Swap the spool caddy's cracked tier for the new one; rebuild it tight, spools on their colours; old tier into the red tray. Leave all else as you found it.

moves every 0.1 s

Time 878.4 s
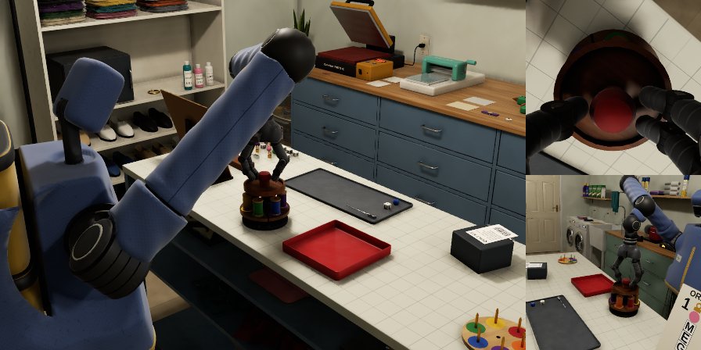C523 R504683699500600500409500542045t500465676i515533678m485533678e516570591

R499499500500550499500e513517504
R498499501500550499500
R498499501500551500500e512517504
R499499501500551500500
R499500500499550500500
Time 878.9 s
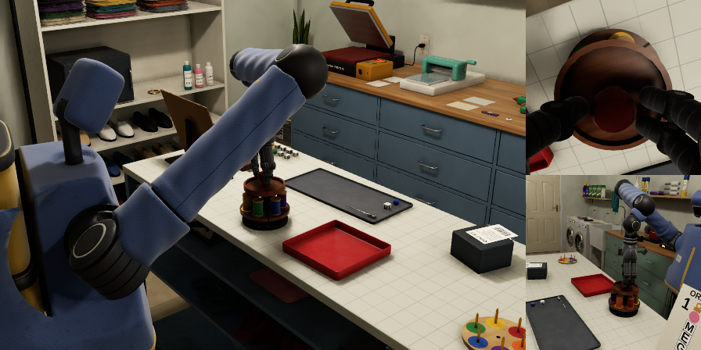C523 R503683700500600500481500598045t500465676i515533678m485533678e523579592

R498499500500550500500e510515505
R499499501500551499500
R499499500500539499500t500508500i500496500m500495500e506509503
R498500500500519500500t500509500e500501502
Rt500504500i500496500m500495500
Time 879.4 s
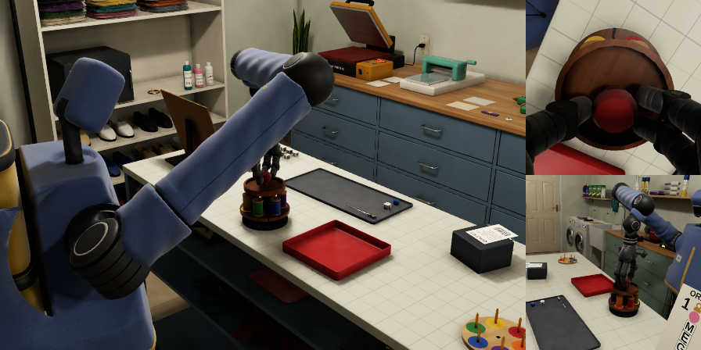C523 R504683699500600500544500590037t500470677i515530678m485529678e527584593

Rt500498500i500496500m500495500
Ri500496500m500499500
Ri500496500
Rt500507498i500497499m500496498
R499499500t500517495i500490497m500488496
Rt500524491i500484494m500482494
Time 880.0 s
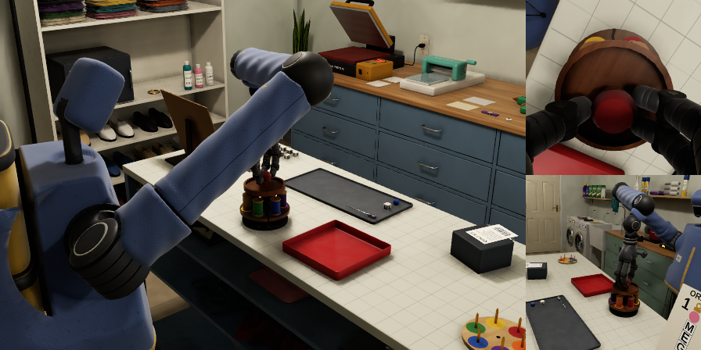C523 R503683699500600500543500590034t500470676i515526678m485527678e527583593

Rt500523492i500484495
Ri500484495m500482495
Rt500524491i500482494m500481494
Rt500526490i500481493m500479493
Rt500527490
Rt500530488i500479492m500477492
R499498501500489500500i500478492m500476491e495495501
R499498501500469500500
R499498501500454500500
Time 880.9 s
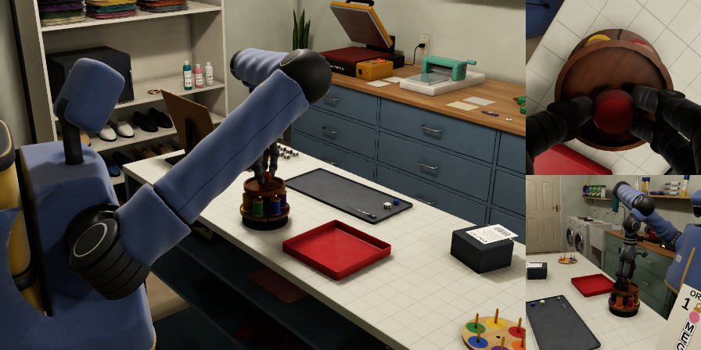C523 R503684699500600500524500597032t500471676i515525677m485526677e525581593

R499498501500449500500e488485500
R499498501500449500500
R498498501500449500500e487484500
R499498501500449501500
R498498501500449500500e485484500
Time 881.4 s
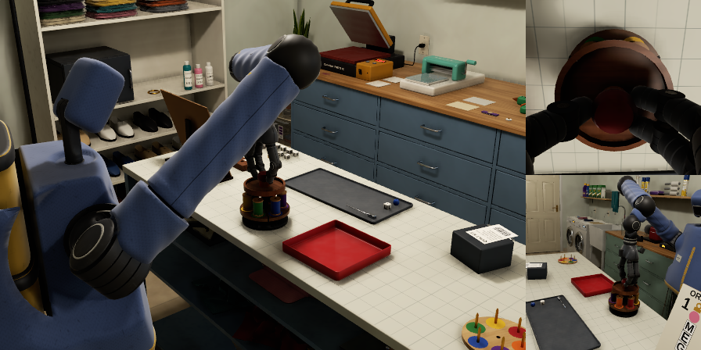C523 R504683699500600500436500577032t500471676i515525677m485526677e519573592

R498498501500449500500
R498498501500449500500e482484501
R498499501500448501500
R498499501500447500500e481483501
R497498500500447500500
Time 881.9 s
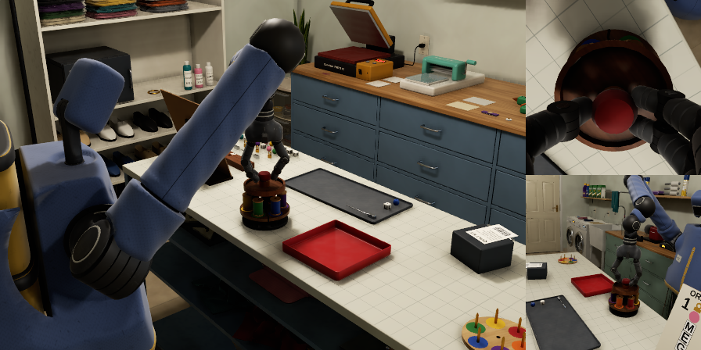C523 R504683699500600500400500491032t500471676i515525677m485526677e509564591

R497499500500447500500
R497499500500447501500e479485503
R497499500499447501500
R497499500499447500500
R497499500500447501500
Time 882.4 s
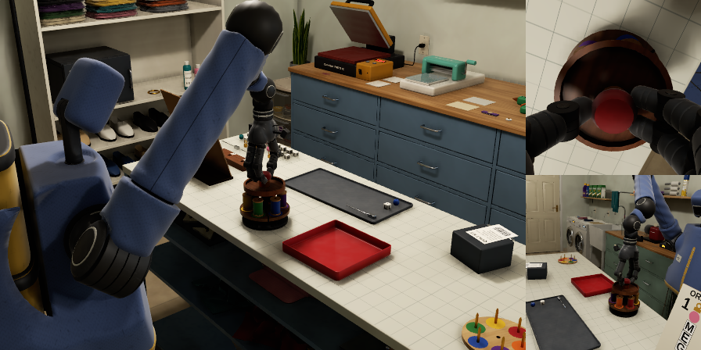C523 R504683700500600500452500412032t500471676i515525677m485526677e497555592

R497499499500447501500e477487504
R498499499500446501500
R497499499499445500500
R498499499499445500500e472489508
R498499499500445501500
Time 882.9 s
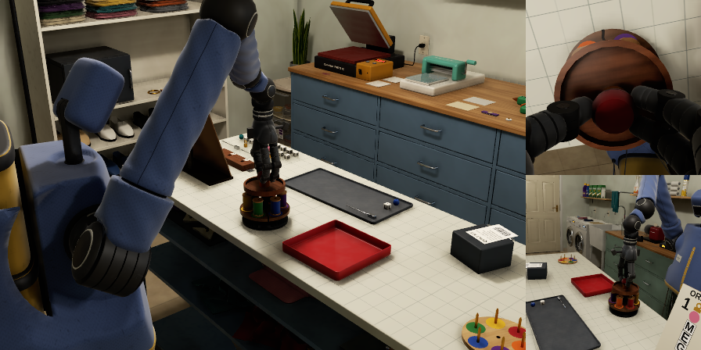C523 R504683700500600500549500413032t500471676i515525677m485526677e483548594

R498499499500444501500
R499499498500446500500e471492510
R499499499499452500500
R499499499499456500500
R499499499500466500500t500517494i500488496m500487496e493499504
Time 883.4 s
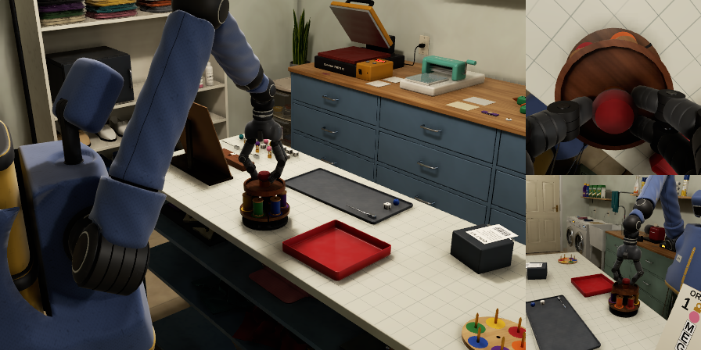C523 R503683700500600499599500489032t500471676i515525677m485526677e469544598

R499499499500483500500t500502500i500499500m500499500e506502499
Rt500499500i500501500m500501500
R499500499500500500500t500498500i500502500m500502500
R499500499t500497500i500503500m500503500
Ri500503500m500503500
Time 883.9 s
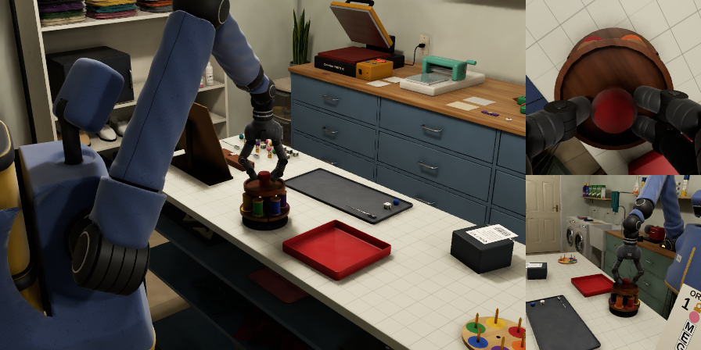C523 R503683699500600500600500504039t500467676i515529678m485529678e471544598

Rt500498500
Rt500499500i500503500m500503500
Ri500503500
Rm500502500
Rt500499500
Rm500501500
hold
R499499500500510500500
R499498500500532500500
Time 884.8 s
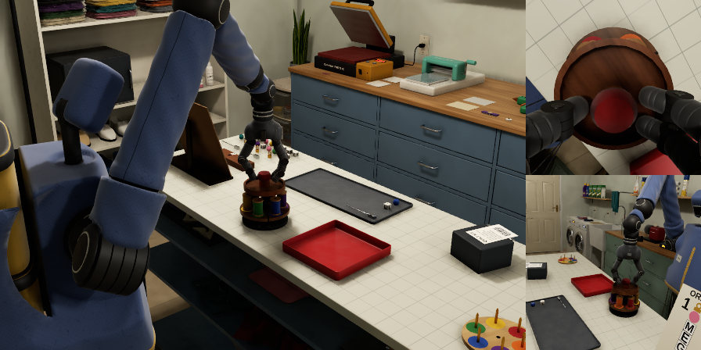C523 R503683699500600500600500498045t500465676i515533678m485533678e472544597

R499498500500549499500
R499499500500554499500
R498499500500555499500
R498499500500555499500
R498499500500555500500
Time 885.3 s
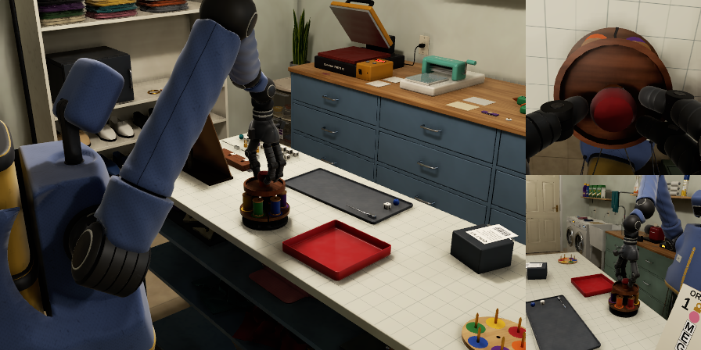C523 R503683699500600500554500416045t500465676i515533678m485533678e487549593

R499499500500555500500e526514498
R499499500500555499500
R498499501500554499500
R499499501499553499500
R499499500499553500500e521517502
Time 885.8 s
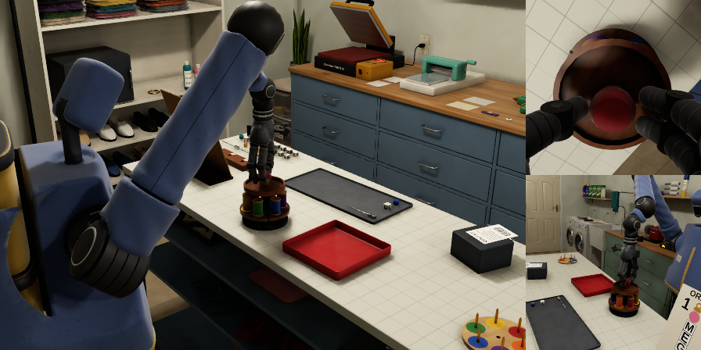C523 R504683699500600500457500410045t500465676i515533678m485533678e501557592

R498499500500553500500
R499499500500552499500
R499499501499552499500e519518504
R498499501499552499500
R498499501500552499500e517517503
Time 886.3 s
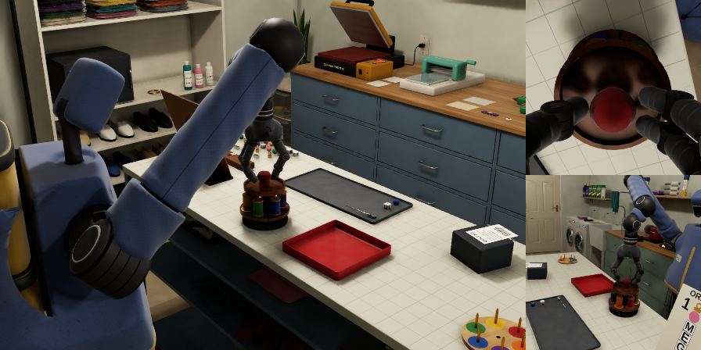C523 R504683699500600500401500485045t500465676i515533678m485533678e511566592

R499499500500551500500
R499499500500550500500
R499499500500550499500e514517504
R498499501500550499500
R498499501500550500500e512516504
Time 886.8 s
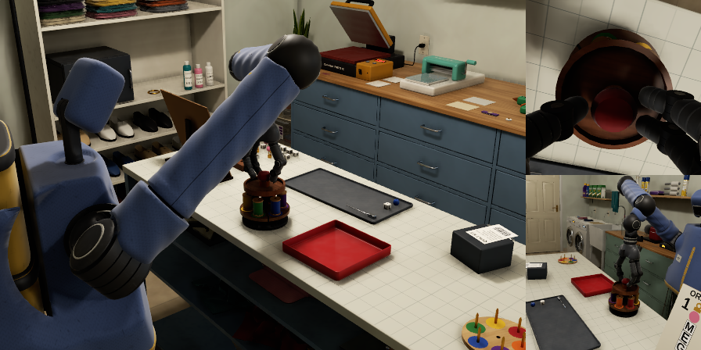C523 R504683699500600500430500572045t500465676i515533678m485533678e520575592

R499500500500550500500
R499499500500550500500
R499499500499551500500e510516505
R499499501499551499500
R498499501500548499500t500503500i500498500m500497500
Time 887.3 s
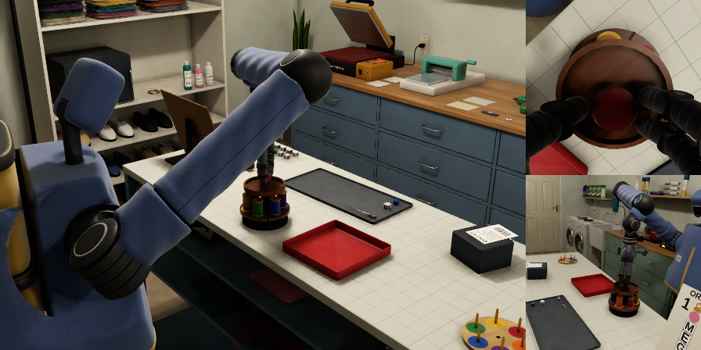C523 R504683699500600500517500599045t500465676i515533678m485533678e526583593

R498500500500531500500t500509500i500496500m500495500e504506502
R499499500500512500500t500504500
Rt500499500i500496500m500495500e495495501
Ri500496500m500495500
Ri500496500m500501500
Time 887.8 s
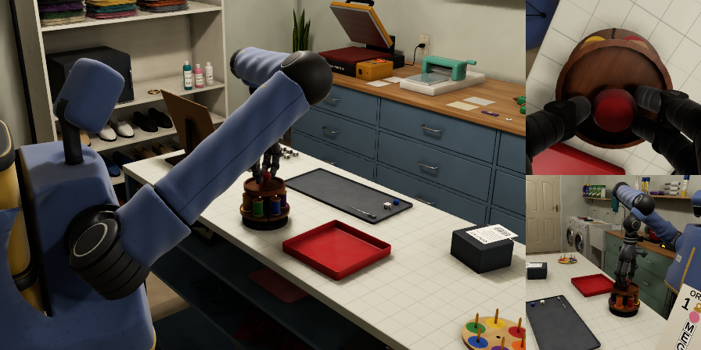C523 R504683699500600500544500590038t500467677i515528678m485528678e526583593

Ri500500501m500499500
Rt500511497i500494498m500492498
Rt500522493i500486495m500484495
Rt500523492i500484494m500482494
Ri500484495m500482494
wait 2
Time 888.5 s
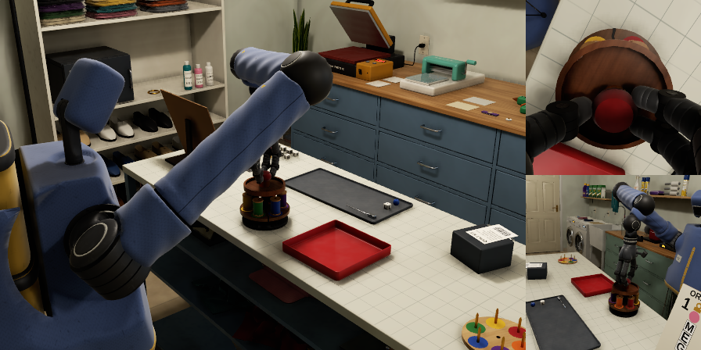C523 R504683699500600500544500590033t500470676i515526677m485526678e526583593

R499499500500479500500
R499499500500458500500e492489499
R499499501500450500500t500524492i500483495m500480494
R499499501500450500500t500527490i500480494m500478493e488485499
R499499500500449501500t500531488i500478492m500476491
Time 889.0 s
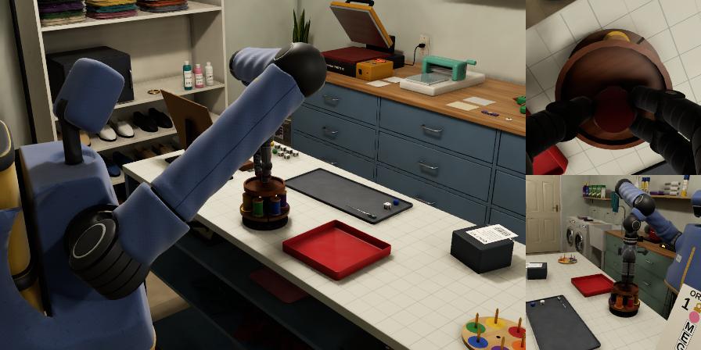C523 R504683699500600500478500598033t500470676i515525677m485526678e522577592

R498499500500449501500
R498499501500449500500e486484500
R498499501500449500500t500530488
R498499501500450500500e484484501
R498499501500449500500
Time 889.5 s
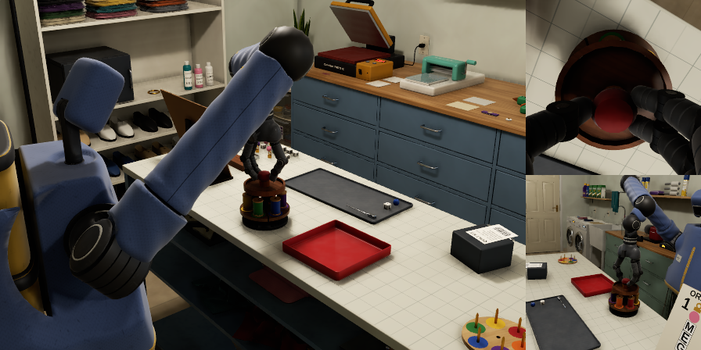C523 R504683699500600500408500539032t500470676i515525677m485526678e514568591

R498499501500448500500
R498499500500447501500e481484501
R498499500500447501500
R497499500500447500500
R497499500500447500500e479485503
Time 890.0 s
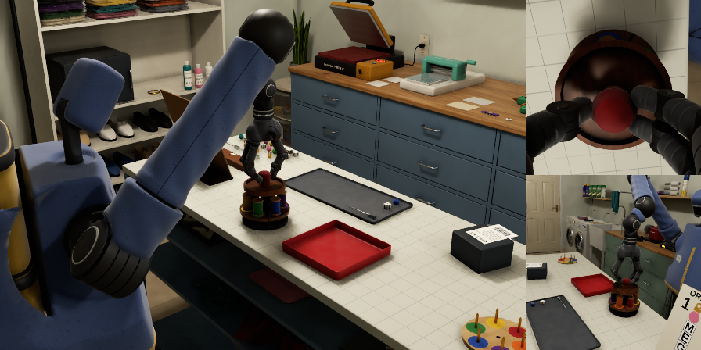C523 R504683699500600500416500445032t500470676i515525677m485526678e504559591

R497499500500447500500
R497499500500447501500
R498499500499447501500e477487505
R498499499499446500500
R497499499500445500500
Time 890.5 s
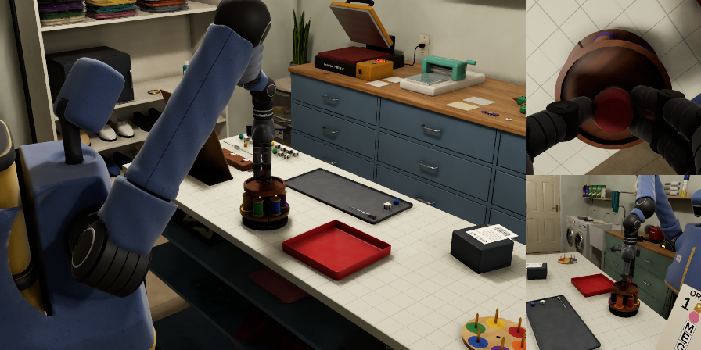C523 R504683700500600500500500400032t500470676i515525677m485526678e491551593

R498499499500445501500e474489506
R498499499499445501500
R498499499499445500500
R498499499500445500500
R498500499500449501500
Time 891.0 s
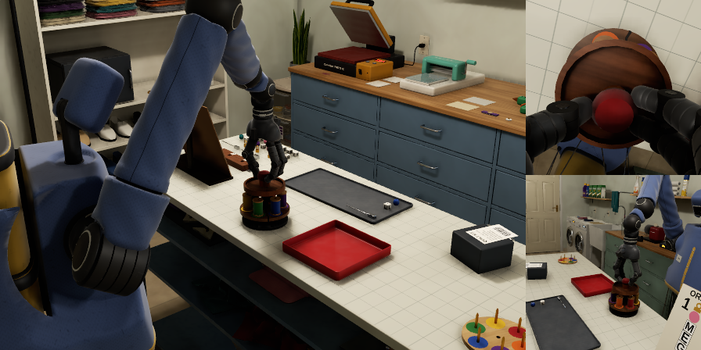C523 R503682700500600500586500448032t500471676i515525677m485526678e476545596

R499500499500454500500
R499499499500459500500t500524491i500482494m500480493
R499500499500474500500t500510497i500493498m500492498e496500504
R499500499t500499500i500501500m500501500e508503500
R499500499500499500500t500498500i500502500m500502500e509503500
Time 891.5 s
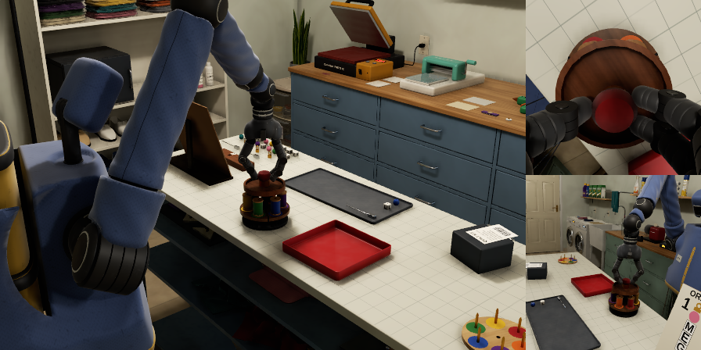C523 R503682700500600500600500504035t500469676i515526678m485527678e471543597

R499500499t500497500i500503500m500503500e504503501
Rt500497500i500503500m500503500
hold
Rt500499500i500503500m500503500
Ri500503500m500503500
hold
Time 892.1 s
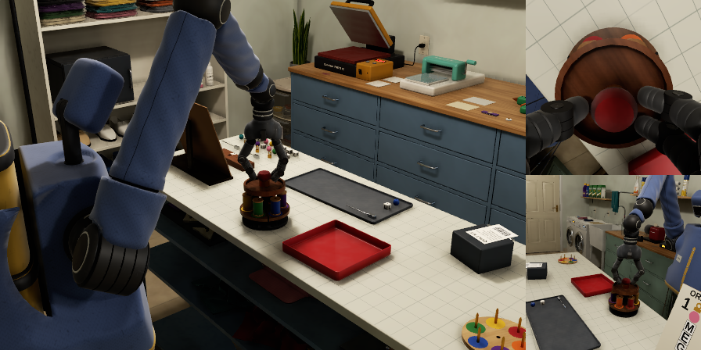C523 R503683699500600500600500503044t500466676i515532678m485533678e471544597

Ri500502500
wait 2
R499499500500522500500
R499500500500545500500
R499501500500555500500
R499501500500556499500
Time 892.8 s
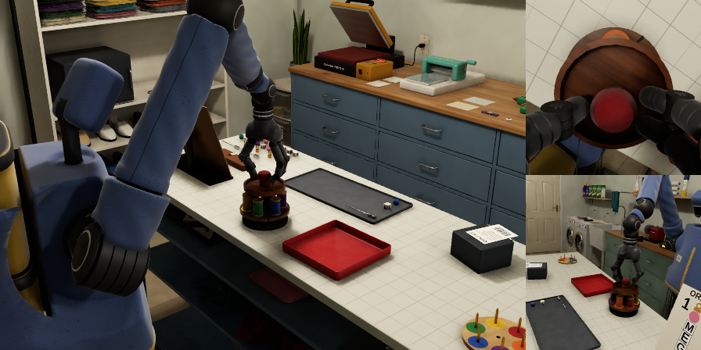C523 R503683699499600500588501452045t500466676i515533678m485533678e480546595

R498500500500555499500
R498500501500555499500e525513499
R499500501499555499500
R499501501499555500500
R499501500500555500500
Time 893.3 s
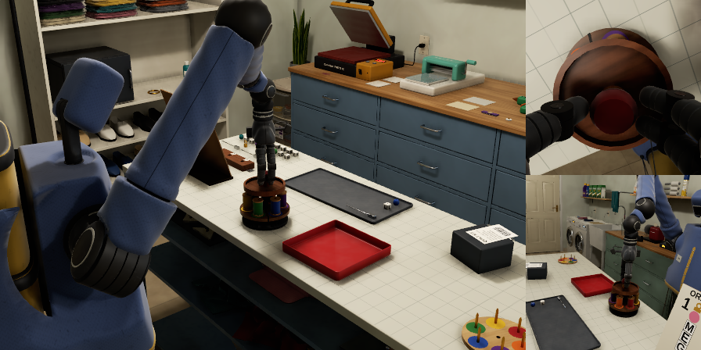C523 R503684700500600500504500400045t500466676i515533678m485533678e495554593

R499501500500554499500e524516499
R499500500500553499500
R498500500499552499500
R499501500499552499500e520518502
R499501501500553499500
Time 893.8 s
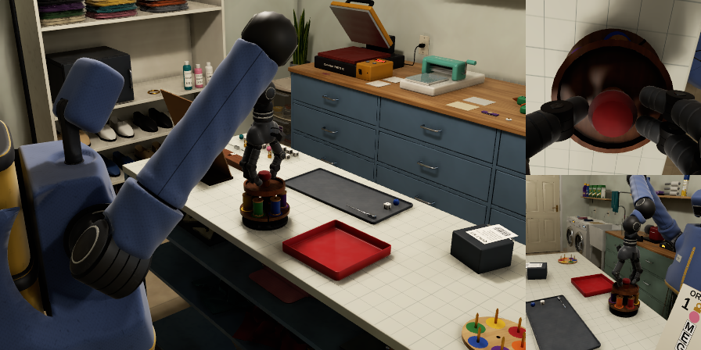C523 R504685699500600500419500442045t500466676i515533678m485533678e507562592

R498501501500553499500
R499500500500551500500e518518503
R499501500500550500500
R499501500500550500500
R498501500499550500500e515518504
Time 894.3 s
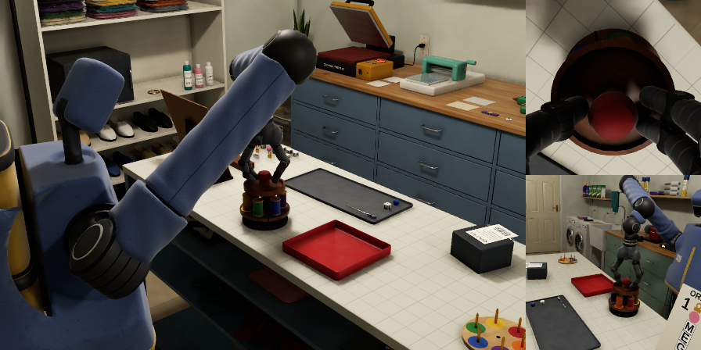C523 R504685699500600500406499533045t500466676i515533678m485533678e518572592

R499500500499551499500
R498500500499551499500
R498500500500550499500e513518503
R499501500500550500500
R499501500500550499500e511517503
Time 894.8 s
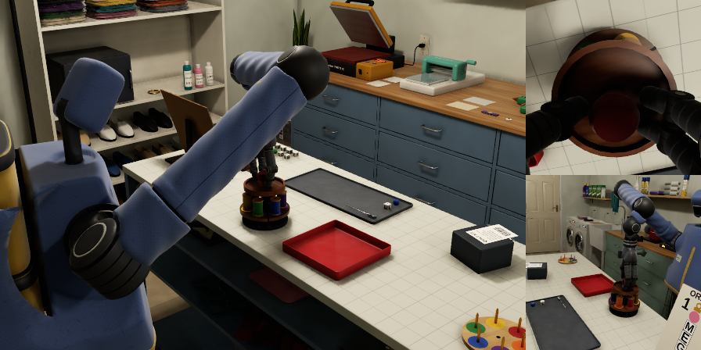C523 R504686699500600500472500596045t500466676i515533678m485533678e525581593

R498501500500550499500
R497500500500549499500e509515504
R498500500500539500500t500506500i500493500m500492500
R498500501500520500500t500511500i500489500m500488500
R499500501t500511500i500489500m500488500
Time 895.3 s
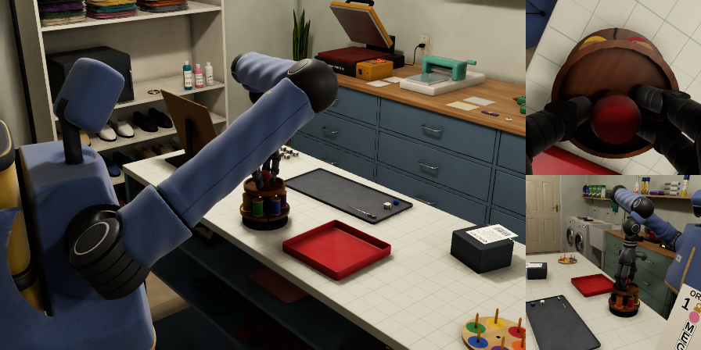C523 R503687699500600500543500590034t500471676i515528678m485527678e529588594

Rt500510500i500490500m500495500
R499499500500500500500t500498500i500496500m500495500
Rt500501500i500501500m500499500
R499499501t500511496i500493497m500491497
Rt500524491i500484494m500483494
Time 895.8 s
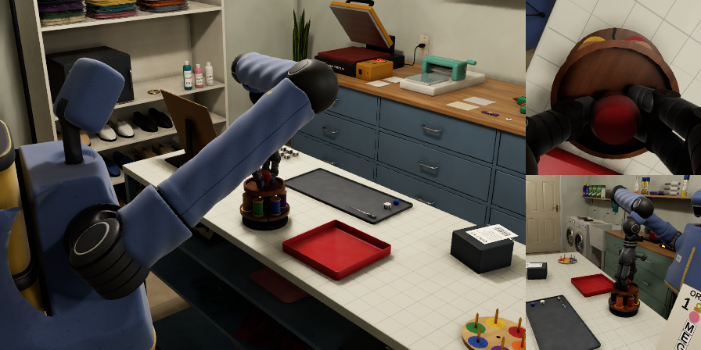C523 R503687699500600500544500590024t500475677i515522678m485521678e529588594

Rt500532485i500477491m500476490
hold
Ri500478491m500476490
hold
hold
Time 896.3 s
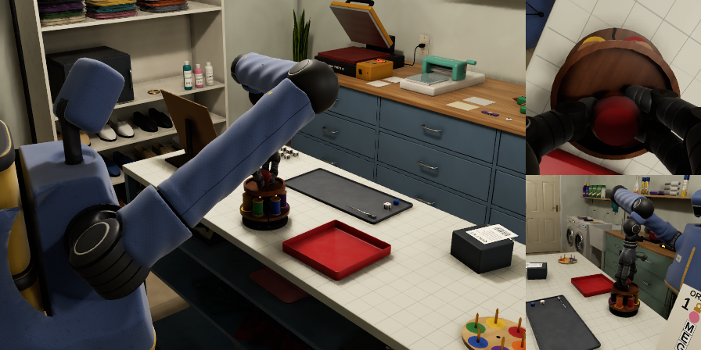C523 R503687699500600501543499590019t500477676i515519677m485519678e530588594

R499498501499479500500
R499498501499458500500e490487501
R500497501499450501500
R500497501499449501500e488485500
R500497501499449501500
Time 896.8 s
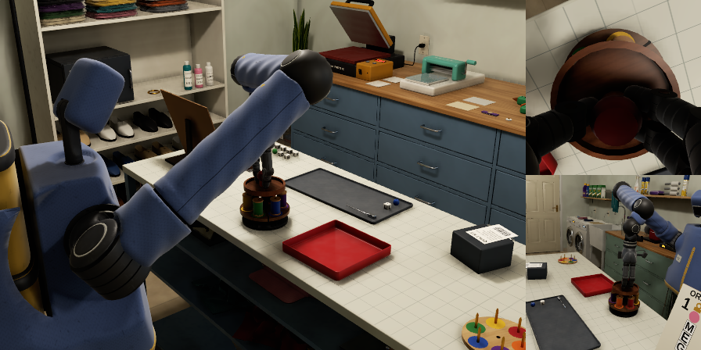C523 R504687699500600501469499595019t500478676i515519677m485519678e526582593

R499497501499449500500
R499497502499448500500e484482503
R499497502499448500500
R498496502499449500500
R498496502499449500500e482482503
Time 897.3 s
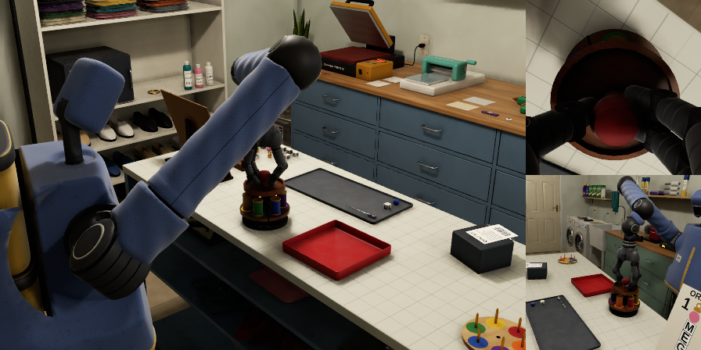C523 R504687699499600500405499531019t500478676i515519677m485519678e520574592

R498496502499448500500e479480503
R497496501500448499500e479481503
R497496501500447499500e479482502
R497496501500446500500e478482503
R497496501500446500500e477482503
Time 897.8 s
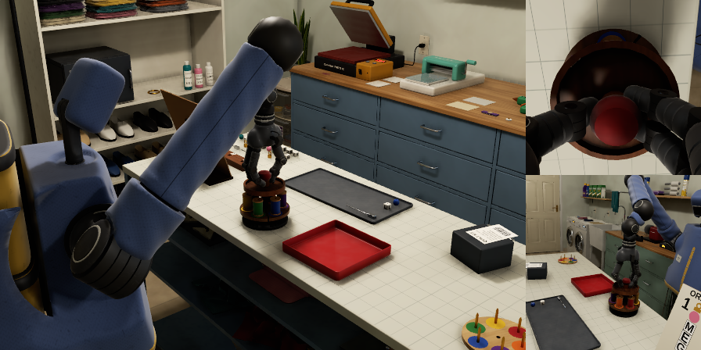C523 R504687700499600500420499440019t500478676i515518677m485519678e509564592

R496496501500446499500
R496496500500446499500
R496495500500447500500
R497496500501446500500e476484502
R497496499501446500500e474483502
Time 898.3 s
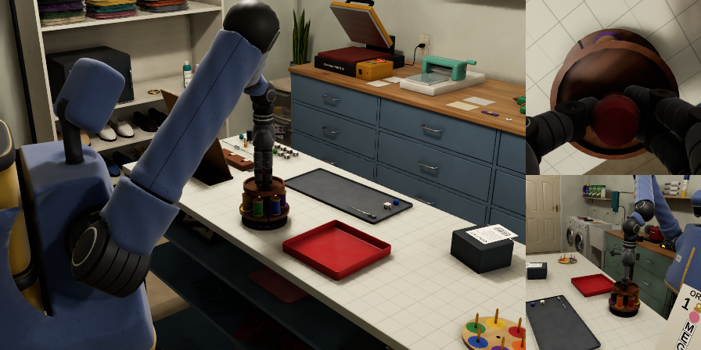C523 R503687700500600499507499400018t500478676i515518677m485519678e497555594

R498495498501446500500e475485503
R499495498501445501500e475487503
R499495498500444501500e474488504
R499495498501444500500e475488504
R500495498501444501500e475489505
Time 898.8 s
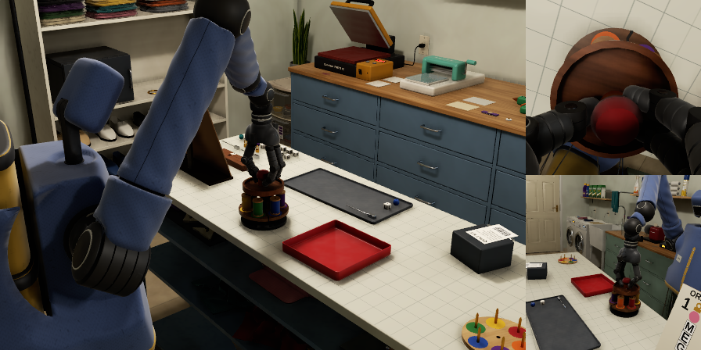C523 R503686700500600499588500453018t500478675i515518677m485519678e482548596

R501496498501444501500
R501498498500454500500
R501498498500476500500i500481492m500475489
R500498499500493500500
hold
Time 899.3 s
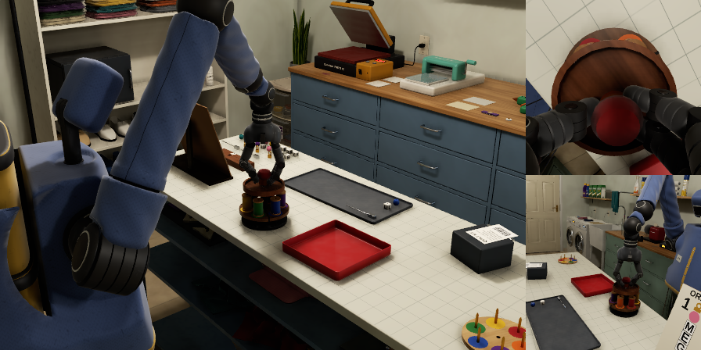C523 R503685699500600500600500504018t500478675i515518677m485519678e473545598

hold
R500484499e508500492
R500470500e515499484
R501463500500502500500e518499483
R504465502500505500500e519502488
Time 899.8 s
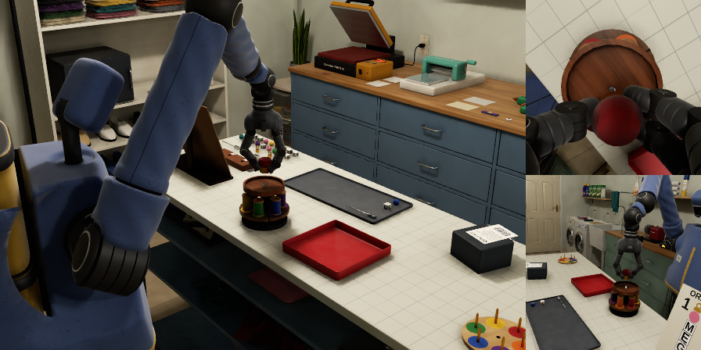C523 R504674699500600500600500501018t500478675i515518677m485519678e478544592

R513477505500511500500e527511496
R523492509499518500500e529518505
R535506512499526500500
R541512514499532499500
R543514514500535499500
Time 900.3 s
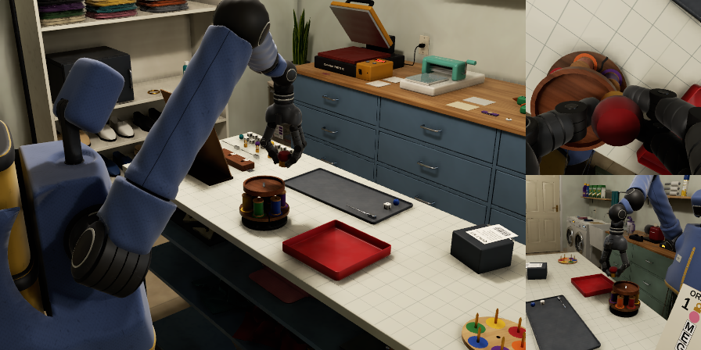C523 R521673705499600499591500459017t500478675i515518677m485519678e492553595

R543516514500535499500
R538524512500531499500
R531533510500524499500
R519541506500515498500
R508547503500507499500
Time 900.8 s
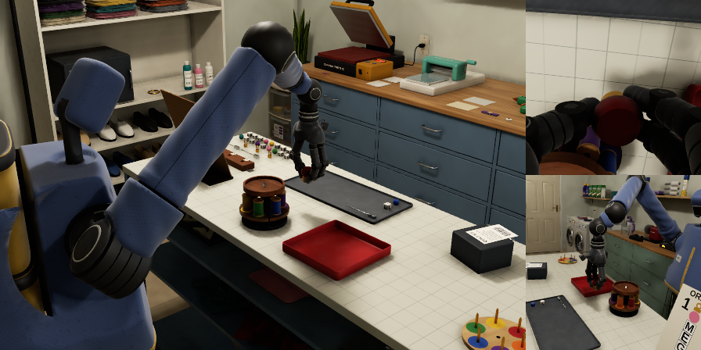C523 R538691710499600499564500423017t500479675i515518677m485520678e506568603

R500549501
R499547500501501499500e524530507
R498540500e525531505
R499530499t500528488m500474488e519525504
R499515500e509514504
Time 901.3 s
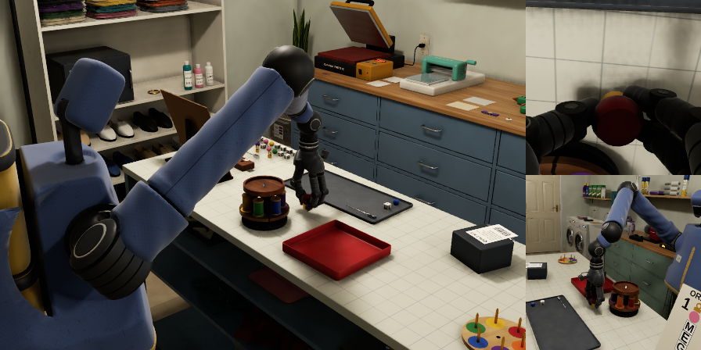C523 R538713710499600500563500422017t500479675i515518677m485520678e517582606

R498503500e503506503
Re501502502
hold
hold
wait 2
R500498500
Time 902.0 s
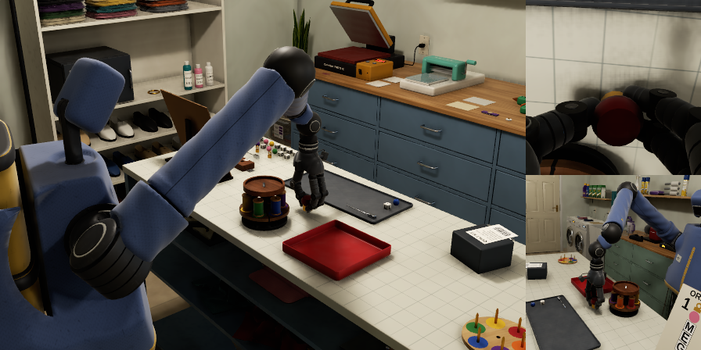C523 R538713710500600500563500423017t500479675i515518677m485520678e517583607

hold
hold
hold
R499506501
R499512501t500521491i500486495m500480491
R499509501t500507498i500495499m500493498
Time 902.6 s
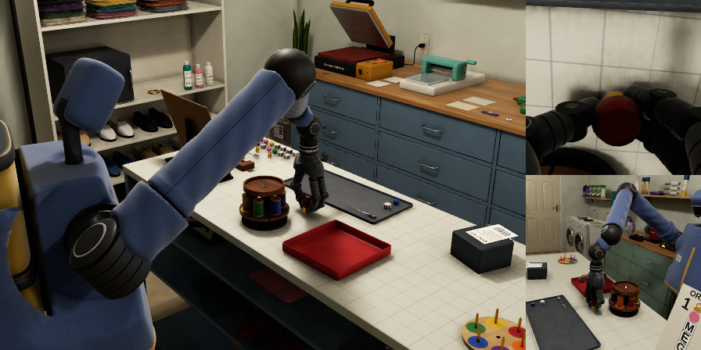C523 R538716710500600500563500423018t500479675i515518677m485520678e518585607

R499502500t500499500i500501500m500501500
Rt500498500i500502500m500502500
Rt500497500i500503500m500502500
Rt500497500i500504500m500503500
Rt500495500i500506500m500505499
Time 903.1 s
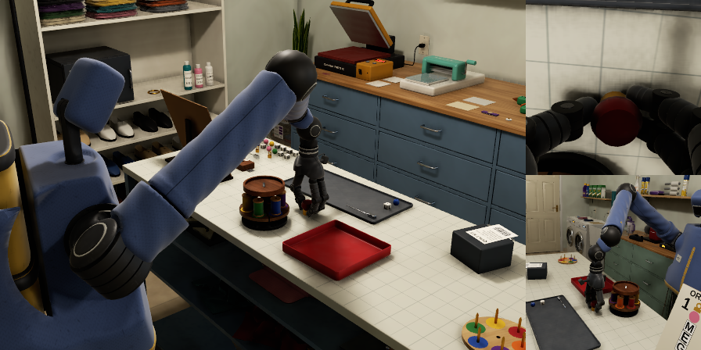C523 R538716710500600500563500423026t500474676i515522677m485524679e518585607

Rt500495500
Rt500495501i500504501
Rt500500501m500501500
Rt500496500i500507500m500505500
R499498500i500506500
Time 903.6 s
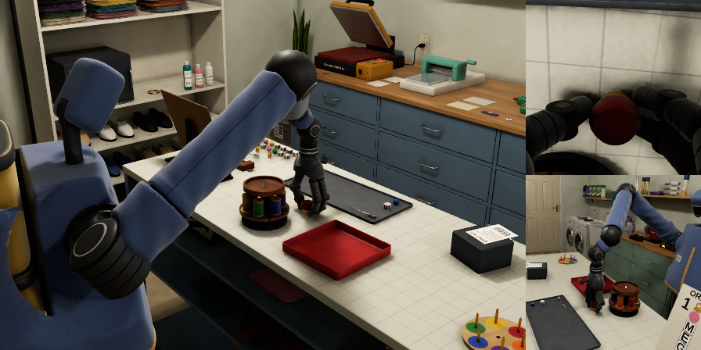C523 R538716710500600500563500423037t500469677i515528678m485529678e518585607

R499497500t500497500i500504500
R499496500t500494500i500507500m500507500
R499496500t500496500i500505500m500505500
R499496500t500493500i500507500m500507500
R499496501
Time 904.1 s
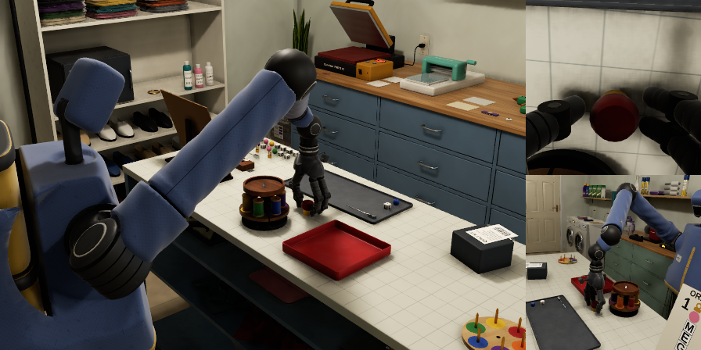C523 R538715710500600500563500423053t500461677i515537678m485537678e518584607

hold
hold
Ri500501500
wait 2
R499483500
R499466500
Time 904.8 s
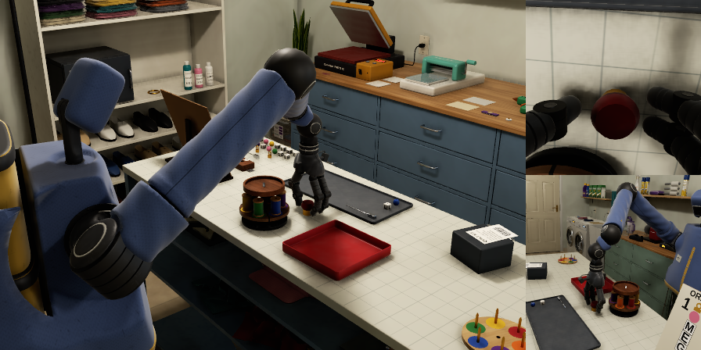C523 R538713711500600500563500423059t500458677i515540678m485540678e517583607

R499452500
R497448499t500496500i500504500m500504500
R492449498499504500500
R487455496499508500500t500496500i500504500m500504500
R482468495500511500500t500493500i500507500m500507500
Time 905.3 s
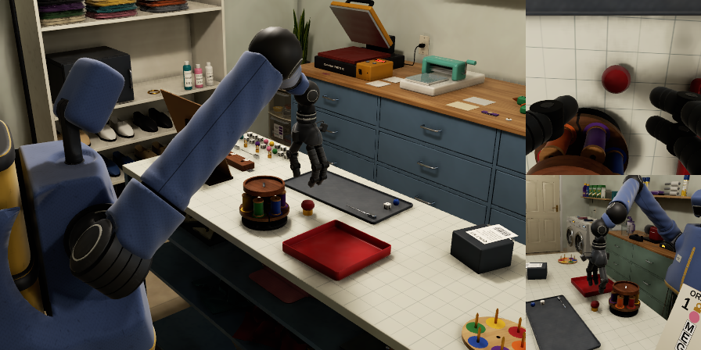C523 R535687710500600500559500419066t500455677i515544678m485544678e509570601

R480479494500513500500t500496500i500504500m500504500
R478487494499513500500t500491500i500510500m500510500
R479490494499513500500t500496500i500504500m500504500
R478492493500514500500t500490500i500511500m500511500
R478493493500514500500t500496500i500504500m500504500
